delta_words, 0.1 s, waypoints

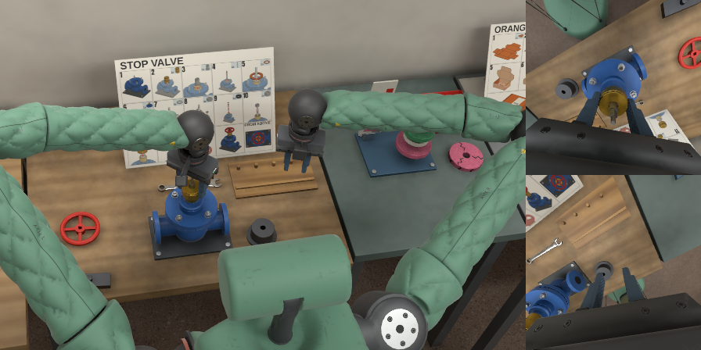R 218 1444 1152, 0 100 0, 100 0 -9, 33. L -30 1454 1075, 0 100 0, -89 0 46, 46. Base. Camera 2437, 8 79 61, 100 -10 0

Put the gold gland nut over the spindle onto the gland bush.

R right 0 tipaway 0 close 1 L down 1 cw 29 close 6 B500500500
